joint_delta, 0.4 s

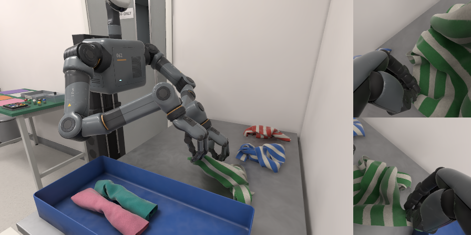R joints 15 31 -19 113 18 -81 32, 585 -227 937, 0 0 -100, 100 0 0, 0, tips 16 45 121, 24 57 124, 6 56 124, -13 52 121. L joints 53 16 -74 77 17 -74 88, 612 -60 837, 1 0 -100, -99 -14 -1, 0, tips 17 -50 119, 24 -56 124, 6 -58 124, -13 -52 121. Torso joints 693. Base. Camera 802 -756 1260, -45 83 -32, 88 48 0

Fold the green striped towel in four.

R503496494503495494506500t503517492i499487495m500494497r500500500 L499545534585521456470500t503484492i499514494m500510496r500499500 B500500500
